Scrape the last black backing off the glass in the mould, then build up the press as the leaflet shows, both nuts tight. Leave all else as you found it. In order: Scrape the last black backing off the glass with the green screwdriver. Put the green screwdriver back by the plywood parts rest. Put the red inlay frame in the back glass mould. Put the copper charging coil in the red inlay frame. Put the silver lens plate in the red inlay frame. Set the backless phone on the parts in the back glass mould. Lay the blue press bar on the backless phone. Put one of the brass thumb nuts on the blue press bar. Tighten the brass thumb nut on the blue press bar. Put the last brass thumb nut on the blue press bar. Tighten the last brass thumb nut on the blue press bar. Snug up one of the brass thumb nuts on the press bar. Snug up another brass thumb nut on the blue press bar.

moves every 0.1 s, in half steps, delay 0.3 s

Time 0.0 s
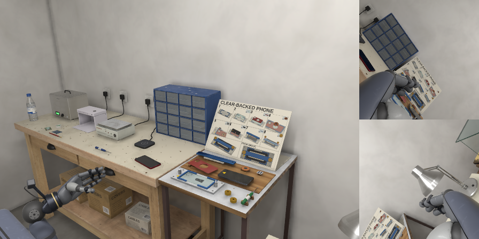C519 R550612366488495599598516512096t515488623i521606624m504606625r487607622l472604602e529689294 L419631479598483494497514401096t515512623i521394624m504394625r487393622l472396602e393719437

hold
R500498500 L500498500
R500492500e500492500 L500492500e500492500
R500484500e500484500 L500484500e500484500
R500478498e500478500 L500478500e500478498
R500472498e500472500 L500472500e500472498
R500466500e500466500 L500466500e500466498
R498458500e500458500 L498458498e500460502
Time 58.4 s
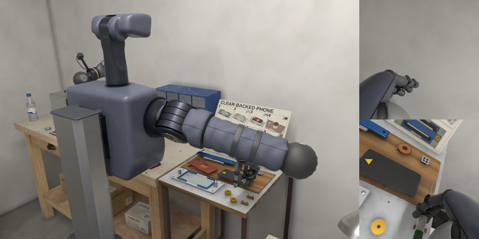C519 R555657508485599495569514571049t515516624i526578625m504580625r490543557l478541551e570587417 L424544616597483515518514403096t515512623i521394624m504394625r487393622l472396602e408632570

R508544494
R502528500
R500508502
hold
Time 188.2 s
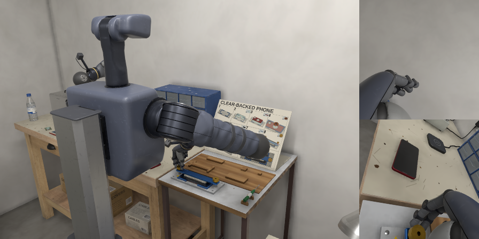C519 R491663560500600500460500592017t508530624i524561625m505564625r490543555l478542551e560606484 L424544616597483515518514403096t515512623i521394624m504394625r487393622l472396602e407632570

R500500500500500500500
R500500500
Rt518538481i496482492
hold
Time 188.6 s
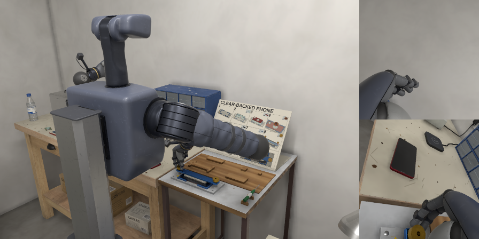C519 R491663560500600500460500591017t508530624i524561625m505564625r490543555l478542551e560607484 L424544616597483515518514403096t515512623i521394624m504394625r487393622l472396602e407632570

Rt516534485i497485494m500483492
R502500502500508500500t507515496i499493498m500493497
R502500502500518500500t499500500i501500500m500501500
R502500502500522498500t499498500i500502500m499502500
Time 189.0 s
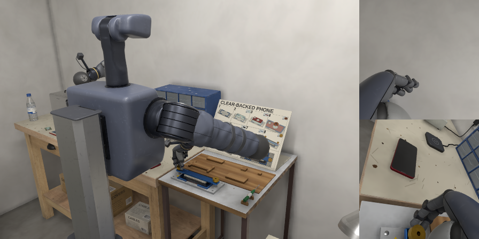C519 R491663560500600500459500591018t510530624i524561625m506564625r490543555l478542551e560606484 L424544616597483515518514403096t515512623i521394624m504394625r487393622l472396602e407632570

R504500502500520498500t500497500i499503500m500502500
R502500500500512500500t501497500i499504500m500504500
Rt504490500i500510500m500510500r500498504l500499503
R500500498500502500500t505492500i499510500m500506500r500499503
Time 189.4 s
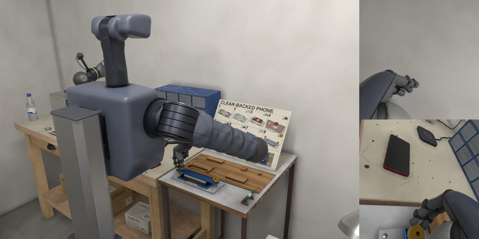C519 R491663561500600500472500596023t508527624i525564625m505566625r490543555l478542551e559609483 L424544616597483515518514403096t515512623i521394624m504394625r487393622l472396602e407632570

Rt505496500i499506500m501503500r500498506l501498506
hold
Rl500500503
Rt501500500r500500502l500500502
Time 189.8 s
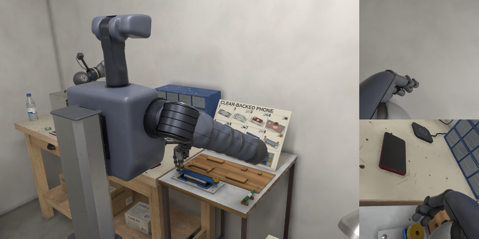C519 R491663560500600500474500597040t513519624i524574625m506574625r490542560l478540555e558610483 L424544616597483515518514403096t515512623i521394624m504394625r487393622l472396602e407632570

Rr500500502l500500502
R500498500r500500502
R500484500r500500502
R504468498
R525472481500494500500
R552486458500488500500r500500501
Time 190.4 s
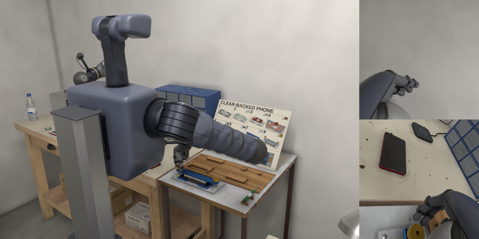C519 R491663560500600500474500597040t515520624i524574625m506574625r490541564l478539559e558610483 L424544616597483515518514403096t515512623i521394624m504394625r487393622l472396602e407632570

R574494441500486500500e553460420
R583496433500484500500e552450408
R583496433500482502500
R583498433500482502500
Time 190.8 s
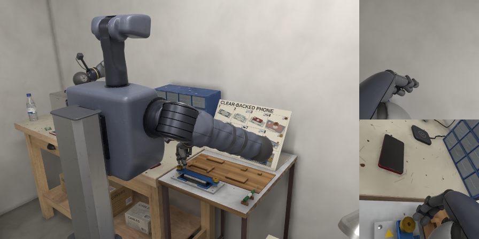C519 R499658555500600500469500595040t515520624i524574625m506574625r490541566l478540559e567603473 L424544616597483515518513402096t515512623i521394624m504394625r487393622l472396602e407632570

R581498433498482500500
R582498437498484500500
R566506449500486500500
R545518466500490500500
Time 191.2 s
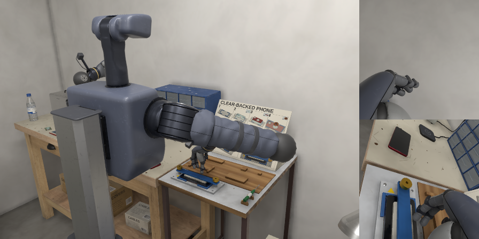C519 R518657540500600501457499590040t515520624i524574625m506574625r490541566l478540559e575592451 L424544616597483515518514402096t515512623i521394624m504394625r487393622l472396602e407632570

R521528483
R506532494
R500522500
hold
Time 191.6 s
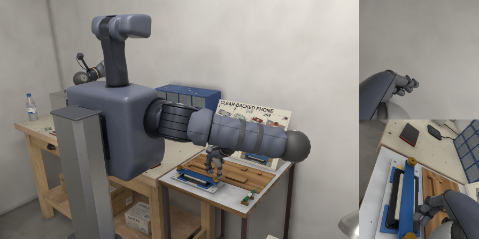C519 R531659530499600501449499586040t515519624i524574625m506574625r490541566l478540559e575588441 L425544616597483515518514403096t515512623i521394624m504394625r487393622l472396602e407632570

hold
Rt500502500i500498500m500497500
Rt500505500i500495500m500495500
Rm500495500
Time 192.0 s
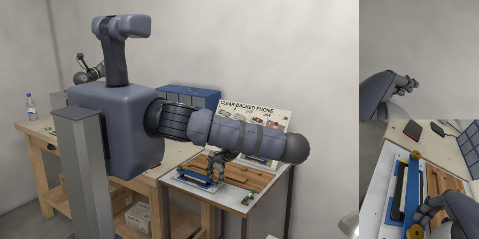C519 R531663530499600500449500586040t515519624i524574625m506574625r490541566l478540559e575589441 L424544616597483515518514403096t515512623i521394624m504394625r487393622l472396602e407632570

Rt500504500i500495500m500495500
Rt500503500i500495500m500495500
Rt500503500i500495500m500495500
Rt500503500i500495500m500495500
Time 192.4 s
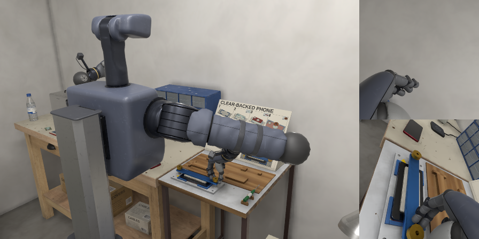C519 R531663530500600500449500586029t515524624i524569625m506568625r490541566l478540559e575589441 L424544616597483515518514403096t515512623i521394624m504394625r487393622l472396602e407632570

Rt500504500i500498500m500499500
Rt501510498i499495499m500494498r500500499
Rt503525492i498489496m499488494r500500497l501500498
Rt504536484i497482493m499482491
Rt504536484i498482493m499482491r500500497l501500497
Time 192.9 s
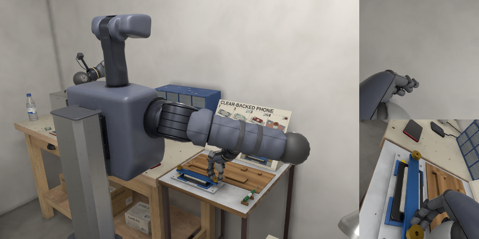C519 R531663530500600500449500586023t515527624i524564626m506564626r490541566l478540559e575589441 L424544616597483515518514403096t515512623i521394624m504394625r487393622l472396602e407632570

Rt504536483i498480492m499481491r500500497
Rt504536484r500500497l500500498
Rr500500497l500500498
Ri495480492m501484492r500500497l500501498
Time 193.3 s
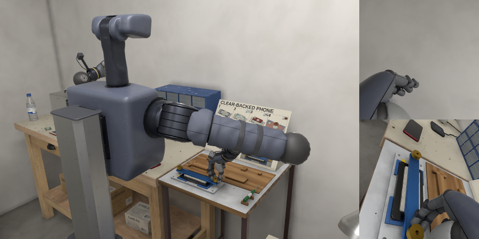C519 R531663530500600500449500586019t515529624i525564625m505562625r490540562l479540556e575589441 L425544616597483515518514402096t515512623i521394624m504394625r487393622l472396602e407632570

R498500498500512500500
R498500498500528500500t505536483m501485493r500501498l500501498
R498500498500536500500
R498500500500538500500
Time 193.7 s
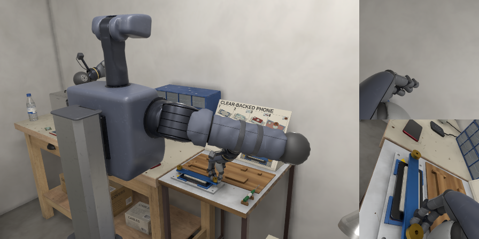C519 R531663530500600500452500588018t514529624i524564625m506561624r490540559l479540554e575590441 L425544616597483515518514402096t515512623i521394624m504394625r487393622l472396602e407632570

R498500500500526500500m499482491r499501498l500501498
hold
Rt510536484r499501499
hold
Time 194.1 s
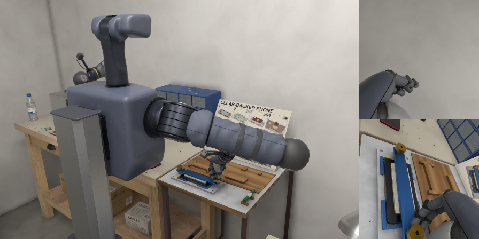C519 R531663530500600500474500597018t511530624i523563625m507563625r490541557l478541552e574593438 L424544616597483515518514403096t515512623i521394624m504394625r487393622l472396602e407632570

R500500500500502500500
R500500500500514500500
R500500500500528500500t511537483r500501500
R500500500500536500500e494518500
R500500500500538500500
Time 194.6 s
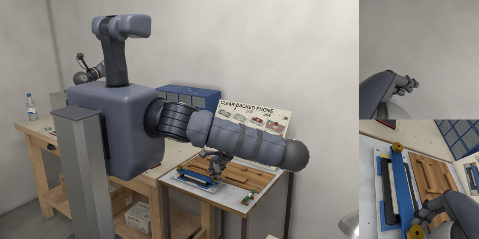C519 R531663530500600500476499597019t511529624i524562625m508563625r490542556l478542551e573594438 L424544616597483515518514403096t515512623i521394624m504394625r487393622l472396602e407632570

R502500500500526500500
Rt517536483i497482493m497480490
R502500500498504498500
Rt518537483
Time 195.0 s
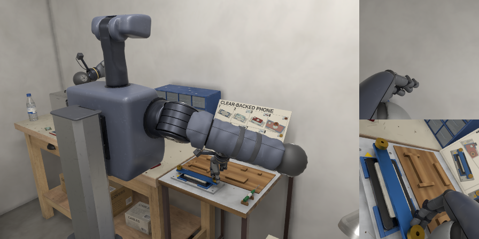C519 R531663530499600501501499600018t507530623i524562625m508563625r490543556l478542551e572598438 L424544616597483515518514403096t515512623i521394624m504394625r487393622l472396602e407632570

hold
R500500500500500500500i496479492m500487494
R498500500
hold
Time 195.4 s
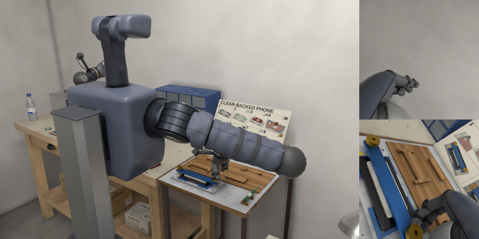C519 R532663530500600500504500600016t511530623i525563625m505559624r490543556l478542551e572598438 L425544616597483515518514403096t515512623i521394624m504394625r487393622l472396602e407632570

Rt515536482i495478490
Rt514536483i495479491
R494500500500504500500t507518495i497490497m499494498
R492500498500512502500t499500500i499500500m500501500
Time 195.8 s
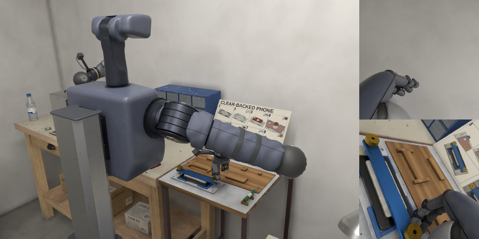C519 R532663530501600500503500600016t512530624i526563625m506559624r490543556l478542551e572598438 L425544616597483515518514403096t515512623i521394624m504394625r487393622l472396602e407632570

R492500498500518502500t500498500i500502500m500502500
R492500500498518502500t501497500i500503500m500502500
R494500500500514500500t502497500i500504500m500503500
R496500500500506500500t503493500i500508500m500509500r500499502l500499502
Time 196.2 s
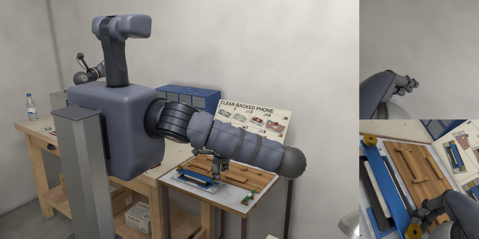C519 R532663530500600501509499600019t510529624i526564626m506561624r490543556l478542551e572599438 L425544616597483515518514402096t515512623i521394624m504394625r487393622l472396602e407632570

Rt504491500i499507500m501513500r500497504l500499503
Rt502494501i499505500r500498506l501498506
Rt501499501i499502500m500504501r500499503l501499503
Rr500500502
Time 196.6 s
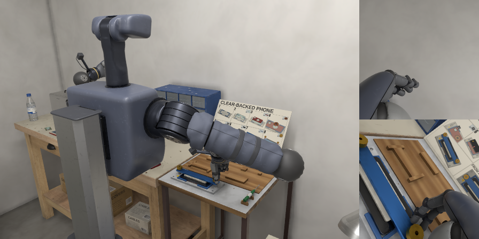C519 R531663530500600500517500598032t513523624i526571626m506568624r490542557l478541552e571601439 L424544616597483515518514403096t515512623i521394624m504394625r487393622l472396602e407632570

Ri499500500r500500502l500500502
Rm500499500
Rr500500502
Rt500492500i500508500m500508500r500500502l500500502
Rt500490500i500510500m500510500r500500502
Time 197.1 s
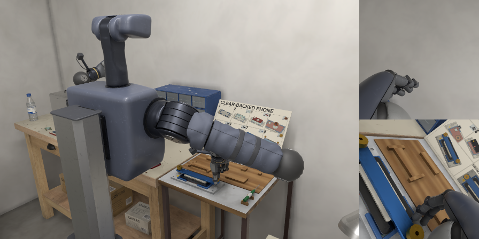C519 R531663530500600500517500599039t515520625i524574626m506574625r490540563l478540557e571601439 L424544616597483515518514403096t515512623i521394624m504394625r487393622l472396602e407632570

Rr500500502l501500501
hold
Rl501499501
hold
R500484498504502500500
